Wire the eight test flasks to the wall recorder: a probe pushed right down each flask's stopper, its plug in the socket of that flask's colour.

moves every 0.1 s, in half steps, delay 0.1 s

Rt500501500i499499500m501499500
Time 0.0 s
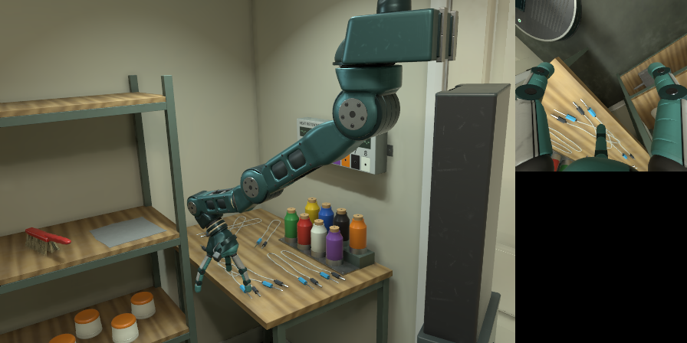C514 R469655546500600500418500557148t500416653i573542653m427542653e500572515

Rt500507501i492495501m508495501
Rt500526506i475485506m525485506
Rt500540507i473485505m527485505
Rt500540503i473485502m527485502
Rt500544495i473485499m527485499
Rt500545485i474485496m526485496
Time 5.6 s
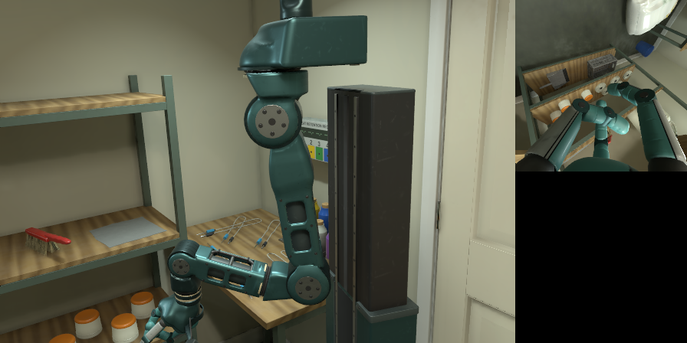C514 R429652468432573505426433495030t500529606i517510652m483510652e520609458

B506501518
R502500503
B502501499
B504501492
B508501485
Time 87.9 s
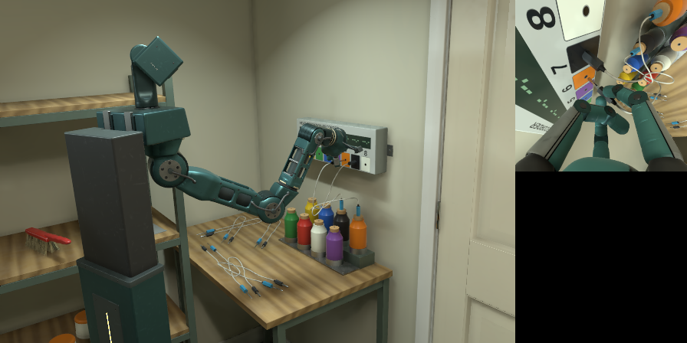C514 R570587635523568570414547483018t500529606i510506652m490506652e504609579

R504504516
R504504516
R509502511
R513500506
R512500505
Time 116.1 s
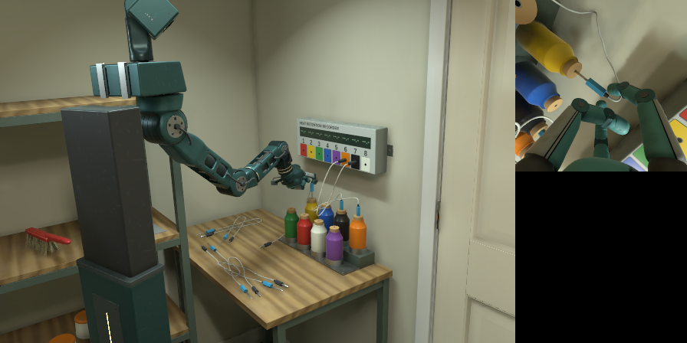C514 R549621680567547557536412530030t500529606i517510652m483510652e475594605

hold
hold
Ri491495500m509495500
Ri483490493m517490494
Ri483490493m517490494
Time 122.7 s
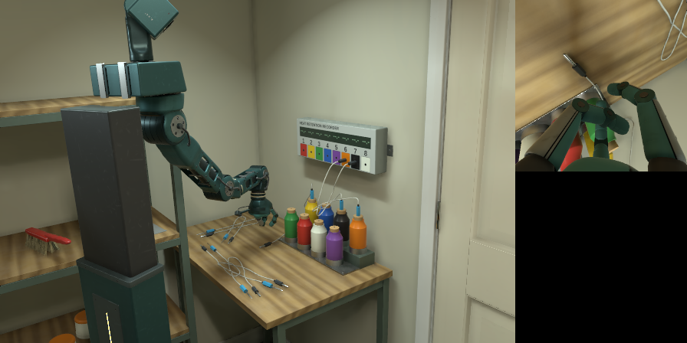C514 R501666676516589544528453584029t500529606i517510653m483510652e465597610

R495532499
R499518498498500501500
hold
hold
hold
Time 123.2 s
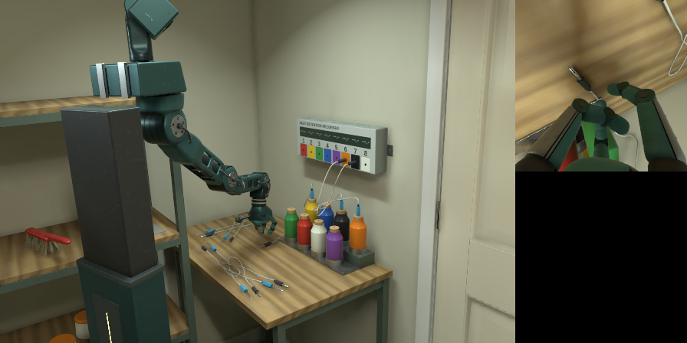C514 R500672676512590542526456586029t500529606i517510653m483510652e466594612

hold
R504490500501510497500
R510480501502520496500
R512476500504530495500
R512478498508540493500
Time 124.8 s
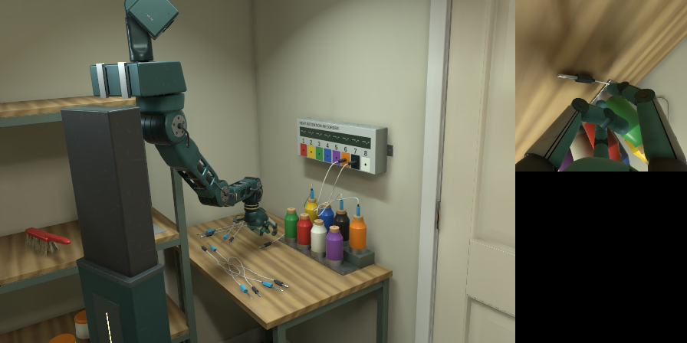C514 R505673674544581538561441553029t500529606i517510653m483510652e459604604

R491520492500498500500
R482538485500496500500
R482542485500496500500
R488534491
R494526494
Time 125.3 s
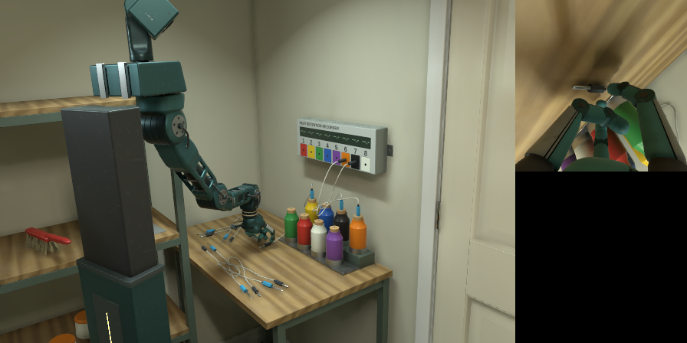C514 R501681672544581539560441554029t500529606i517510653m483510652e457606602

R499516498
hold
R500502500
hold
hold
Ri491495500m509495500
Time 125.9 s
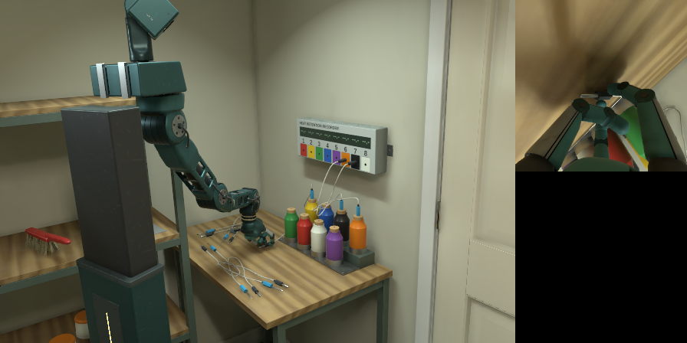C514 R501683671544581539560441554029t500529606i517510653m483510652e457606602

Ri482490493m517490493
Rm517490493
Ri479488487m520488488
Ri478487485m522487485
hold
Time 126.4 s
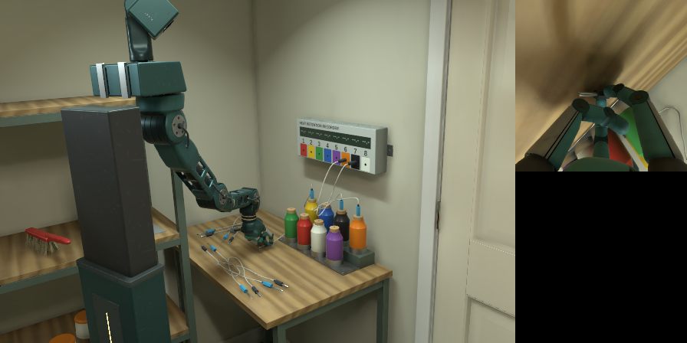C514 R501683671544581539560441554020t500529606i511506652m489506652e457606602

Ri479488485
hold
hold
hold
R500484500
R499464498500502500500
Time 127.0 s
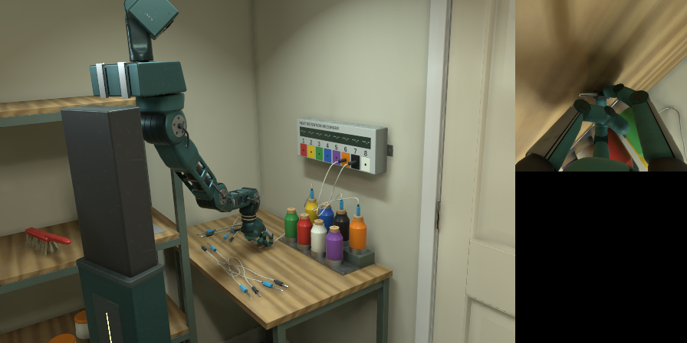C514 R501682671543581539560442554020t500529606i511506652m489506652e457606602

R499454498502514499500
R497458495500528500500
R498468488499544498500
R495478480499556498500
R492486470499562498500
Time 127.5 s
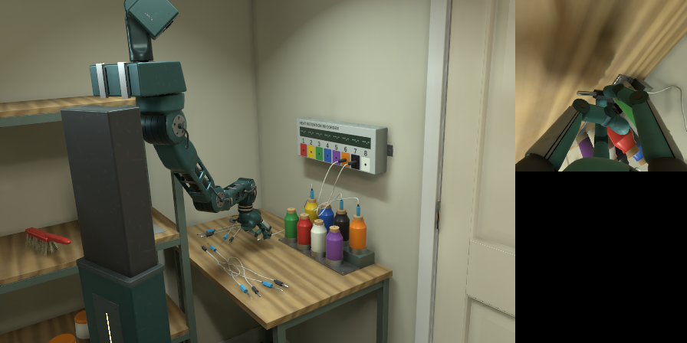C514 R501672668554581524573441534020t500529606i511506652m489506652e454608601

R492490461497562499500
R490494455497562499500
R490496450497562499500
R490500446497564499500
R490504446497564499500
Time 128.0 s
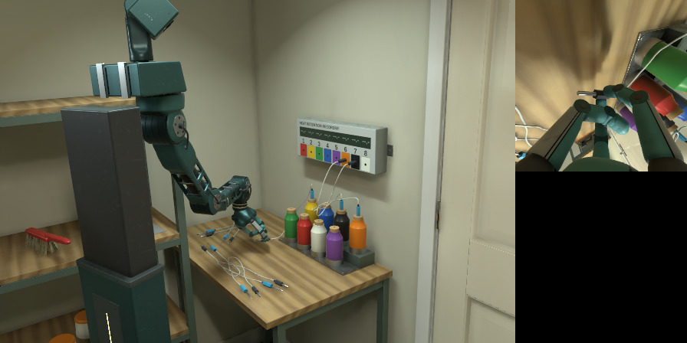C514 R498670655558581489580441489020t500529606i511506652m489506652e452609599

R490506446499564498500
R488508447499564498500
R488512447499564498500
R489516449499564498500
R489520453502566499500
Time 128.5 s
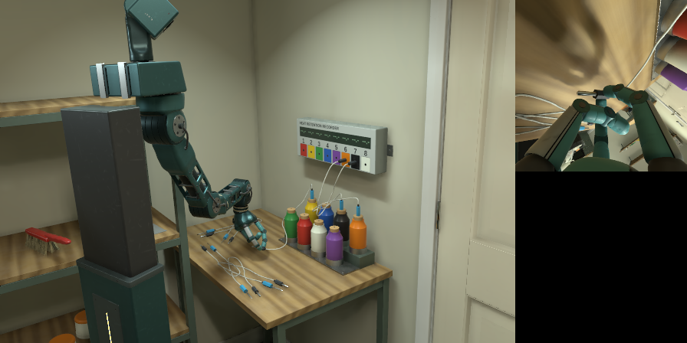C514 R494673640543580457560439447020t500529606i511506652m489506652e452611596

R492524461503564498500
R494524473505552497500
R497526486505536497500
R499528494503518498500
R501528497505506501500
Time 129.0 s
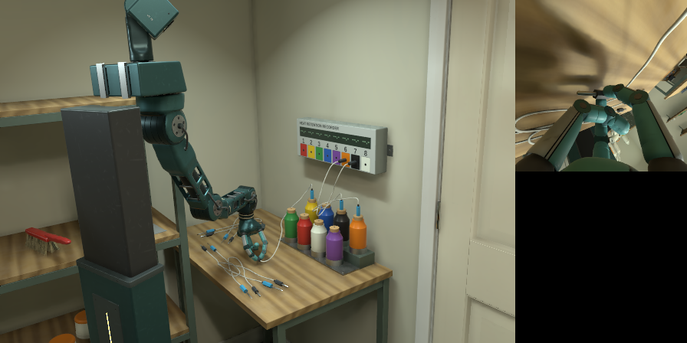C514 R492680633524581446532441426020t500529606i511506652m489506652e453612594

R501518497525500511500
R500506493547498522500
R503500489562498527500
R503502489563500529500
R503504489561500530500
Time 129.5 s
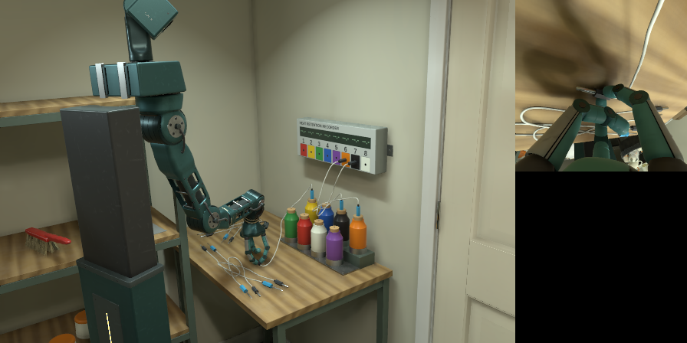C514 R492682633508598483539481410019t500529606i510506651m490506651e452619577

R503508489560498528500
R503508489562498527500
R503510489562500527500
R501512490561500530500
R501514490560500528500
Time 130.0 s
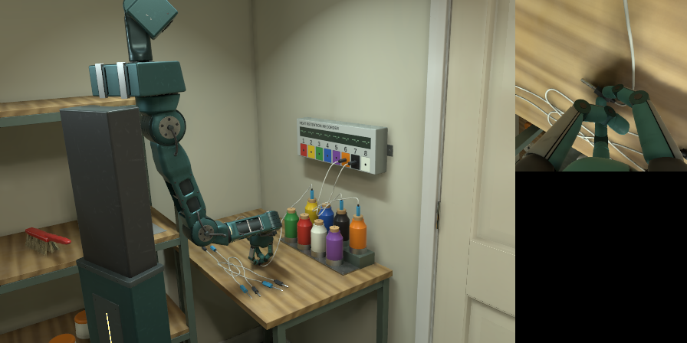C514 R493681632484591538536542417018t500529606i510506651m490506651e452621566

R502514492553500525500
R501514495544500521500
R500514496538498518500
R499512498525500511500
R498508501
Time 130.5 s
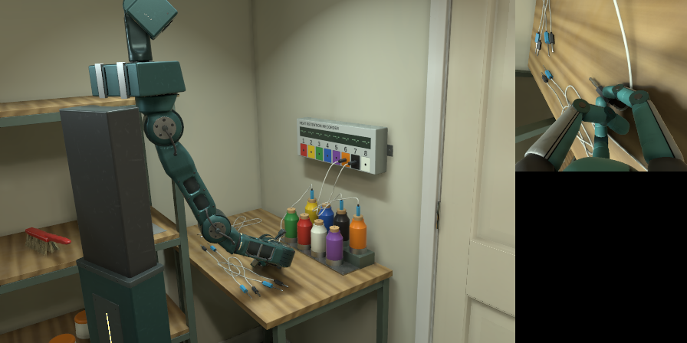C514 R493680631470566569526576440018t500529606i510506651m490506651e464617565

R498496504
R496482505
R496484505
R498490501
hold
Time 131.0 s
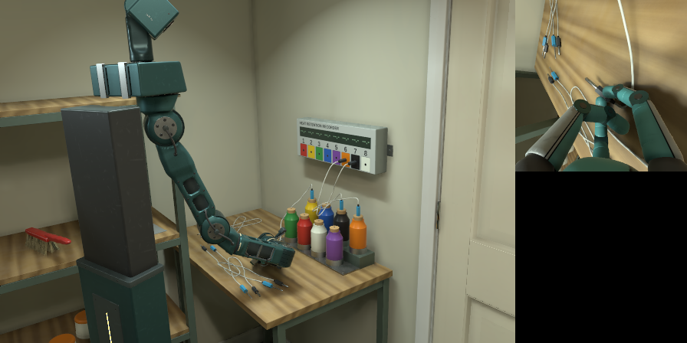C514 R493678631470566569526575440018t500529606i510506651m490506651e461619564

hold
R500484500
R502468503500498500500
R508456523504482491500
R515452547507466480500
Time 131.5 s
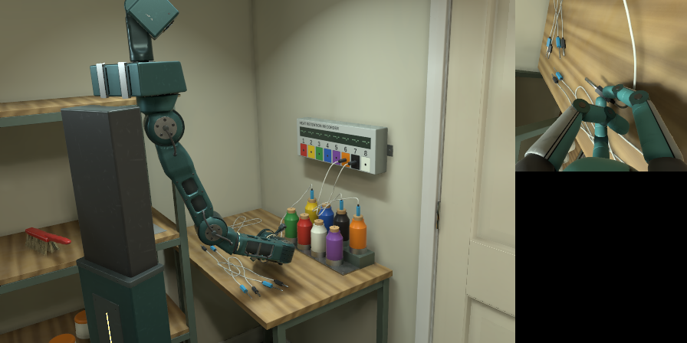C514 R493672633468566569531575442018t500529606i510506651m490506651e461619565

R523448565507454473500
R526448573507450468500
R524450574504448463500
R519458570501448458500
R518470559499450454500
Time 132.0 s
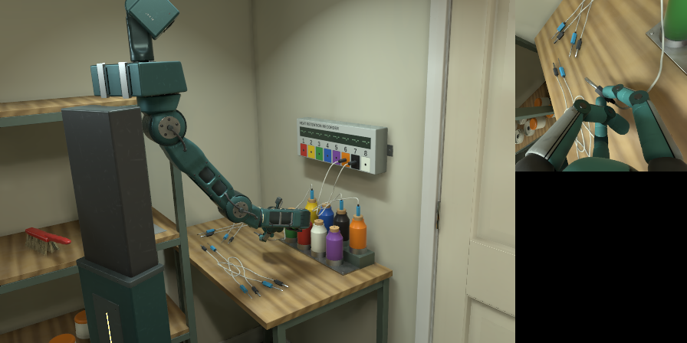C514 R500659651462574555574560469018t500529606i510506651m490506651e481604583

R517482550496452452500
R516494539495452450500
R515502531492452449500
R515508522490452450500
R514508517489452453500
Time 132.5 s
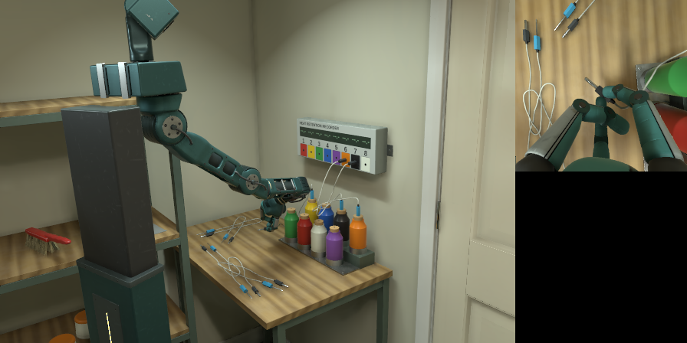C514 R504659660479591536598519507018t500529606i510506651m490506651e485590600

R511508512488452454500
R512506509486450455500
R513504506484448456500
R515502505482448457500
R513502502481450458500
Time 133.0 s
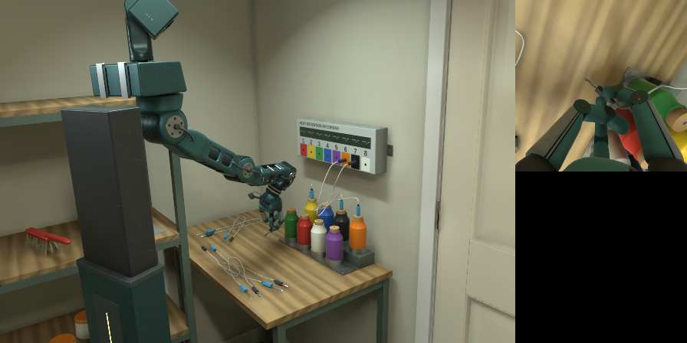C514 R509660662505598520584485552018t500529606i510506651m490506651e479585611

R513498502479450459500
R513490502476450463500
R516482504475448464500
R520476507473448465500
R521470509473448465500
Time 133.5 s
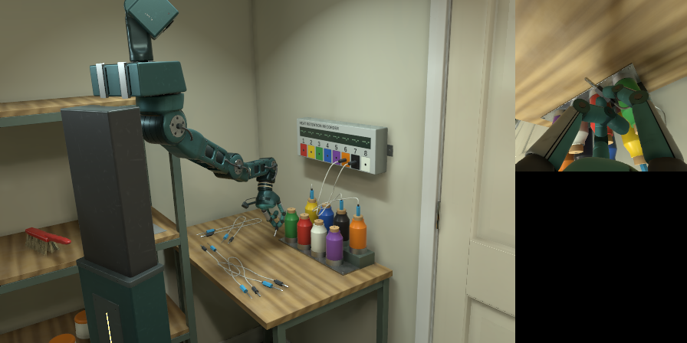C514 R513657663532594508542478588018t500529606i510506651m490506651e470583619

R520460511471450466500
R521452513469450467500
R524440518469450470500
R526430522469452474500
R527416526474456478500
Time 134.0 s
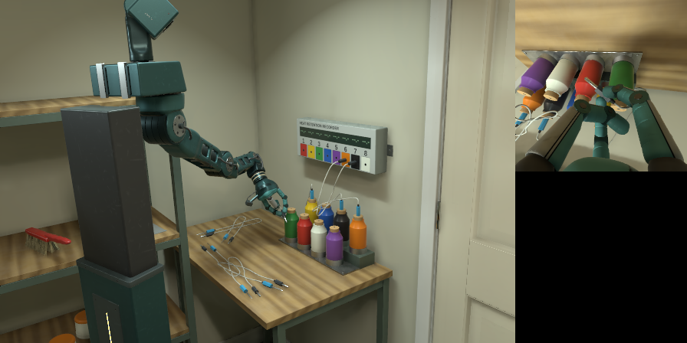C514 R520643667554584504493500600018t500529606i510506651m490506651e462583623

R528404528479462484500
R528398528482466489500
R527396526487466494500
R520396528494464497500
R515398526499464503500
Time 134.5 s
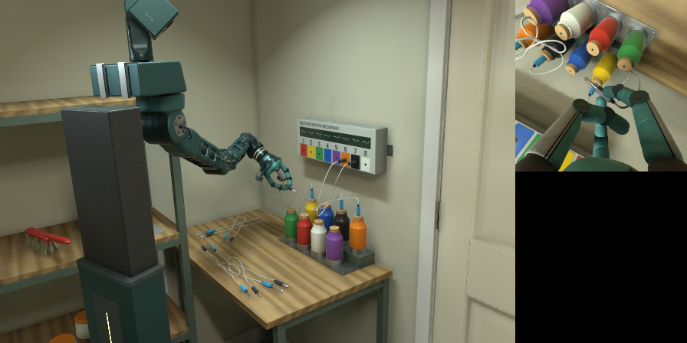C514 R527615675559580512461515591018t500529606i510506651m490506651e461582624

R516394521504464502500
R520390514509464499500
R519392510515462498500
R518394511521460497500
R516394507528458496500
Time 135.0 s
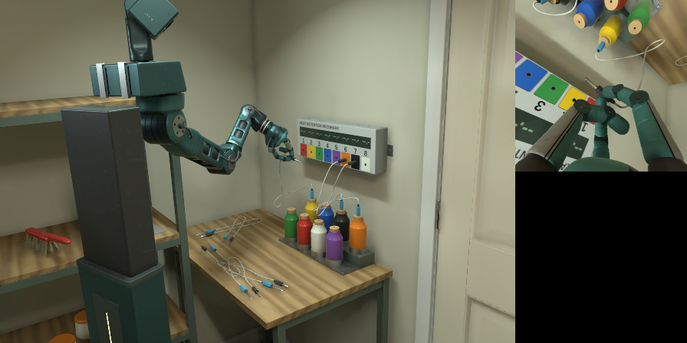C514 R532586680550577540432506573018t500529606i510506651m490506651e467581622

R514394504531458494500
R513398499533458490500
R513400495537460488500
R512404489537460488500
R510406485537462488500
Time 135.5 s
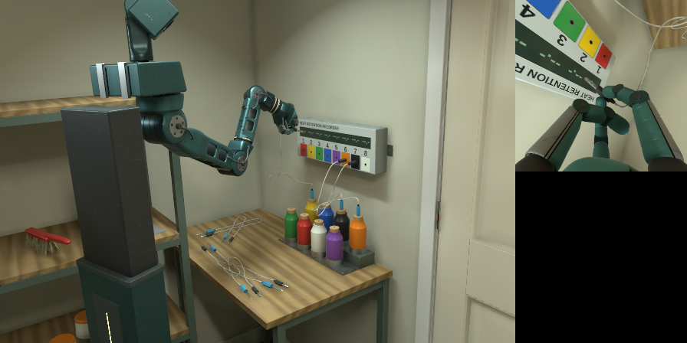C514 R535558681533555577410496542018t500529606i510506651m490506651e478581615

R510406481539464487500
R509406476539464487500
R506410471540464489500
R503414466538466490500
R501424465534470492500
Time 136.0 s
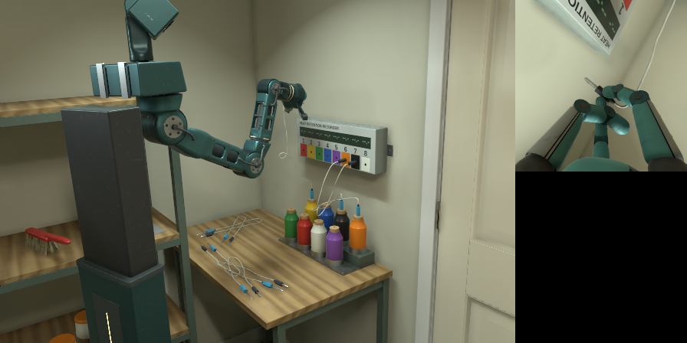C514 R536533674509522597401498510018t500529606i510506651m490506651e491580603

R500434468529476495500
R497450474524482498500
R496466481518488499500
R497482490509494499500
hold
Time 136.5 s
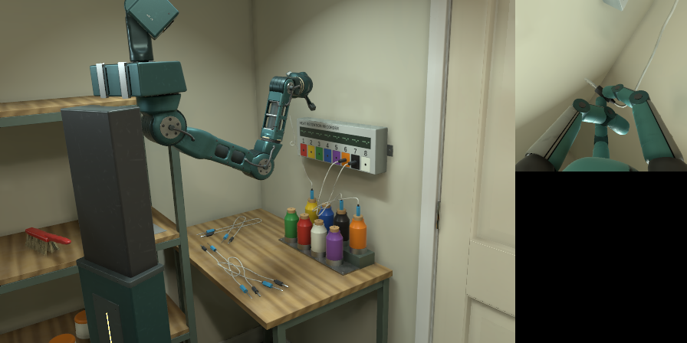C514 R535520668495503600400501495018t500529606i510506651m490506651e497579595

hold
hold
R500502500
R500506500
R500512500e500512500
R500520500e502520499
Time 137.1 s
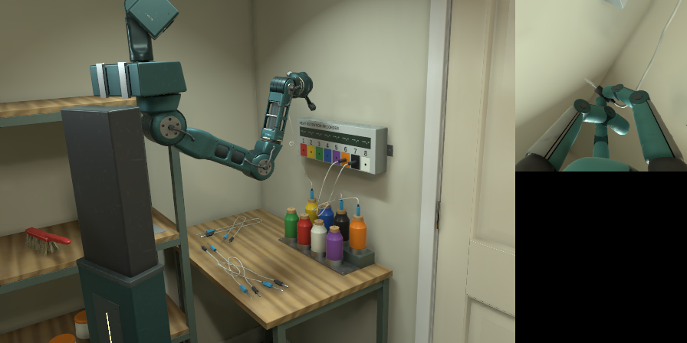C514 R535522668495503600400501495018t500529606i510506651m490506651e497580595

R500528500e502528499
R500536500e500536500
R500546500e499544498
R500552500e496550498
R500548500e498546497
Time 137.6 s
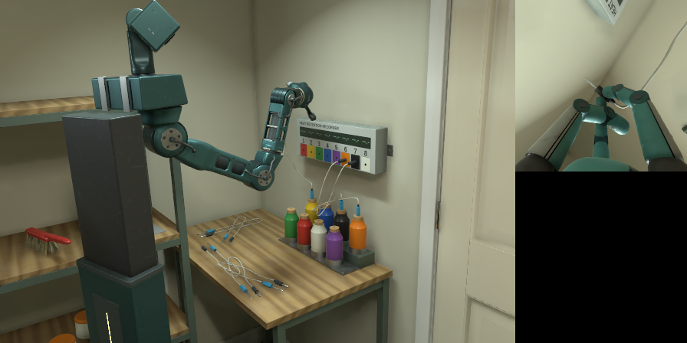C514 R535533668495503600400500495018t500529606i510506651m490506651e496591595

R500542500e499542498
R500536500e503536501
R500540500e502540499
R500540500e502540499
R499542498e500542500
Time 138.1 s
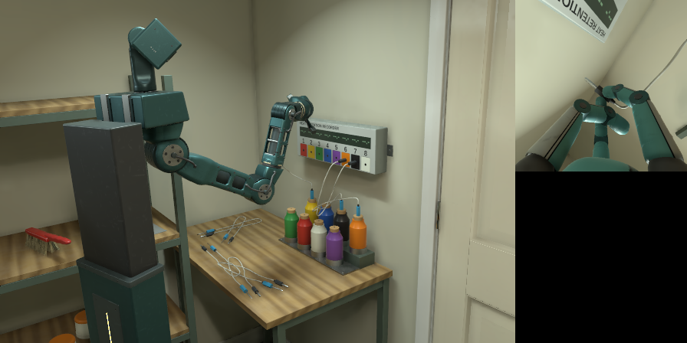C514 R535544668495503600400500495018t500529606i510506651m490506651e496602595

R497542499e500542500
R500542500e500540500
R500538500e500538500
R500538500e502538499
R500538500e503538501
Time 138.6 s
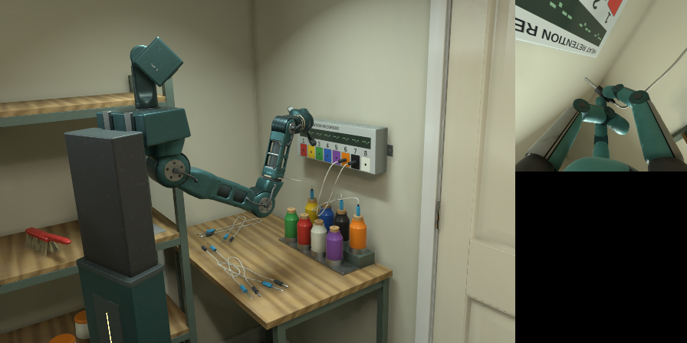C514 R535555668495503600400501495018t500529606i510506651m490506651e496613595

R500540500e503540501
R500544500e500544500
R500544500e499544498
R498540501e500540500
R498540501e500540500
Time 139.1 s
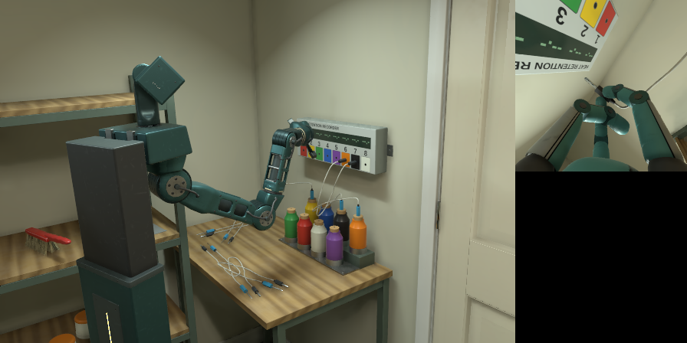C514 R535566668495503600400500495018t500529606i510506651m490506651e496624595

R500538500e502538499
R500540500e502538499
R500538500e502540499
R500540500e502540499
R500540500e502540499
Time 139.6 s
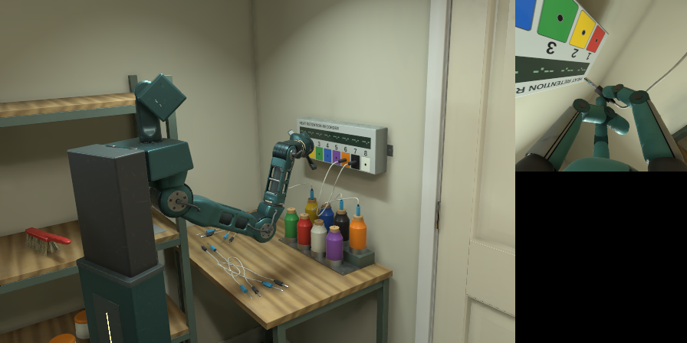C514 R535577668495503600400501495018t500529606i510506651m490506651e496635595

R500542500e502542499
R500544500e502544499
R500542500e502542499
R500534500e503536501
R500526500e505528501
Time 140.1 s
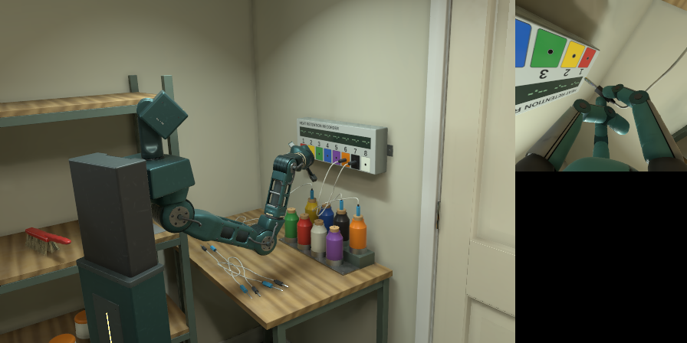C514 R535588668495503600400501495018t500529606i510506651m490506651e497646595

R499518498e503520501
R499510498
hold
hold
hold
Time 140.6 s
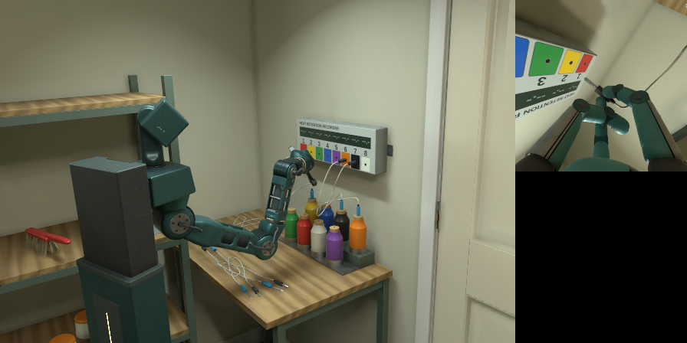C514 R535590668495503600400501495018t500529606i510506651m490506651e497649595

hold
R502500503
R511500515
R520502528
R524504534500498500500
R524502534
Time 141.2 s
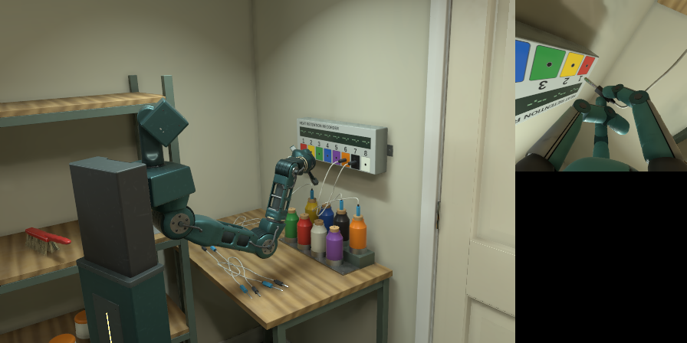C514 R538591672495503600400500495018t500529606i510506651m490506651e497647597

R515500522
hold
hold
hold
hold
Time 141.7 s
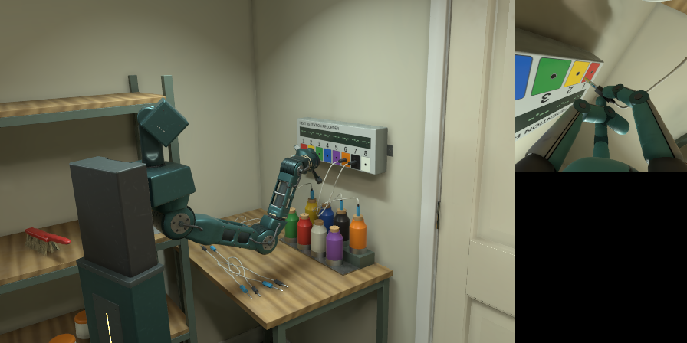C514 R541591675494503600400501494018t500529606i510506651m490506651e497645598

hold
hold
hold
hold
hold
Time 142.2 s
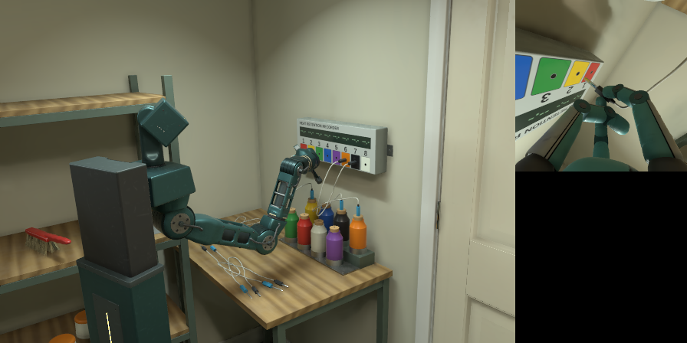C514 R541591675494503600400501494018t500529606i510506651m490506651e497645598

R514502501499500498500
R524502502499498498500
R518498508
R508494514
R504496516
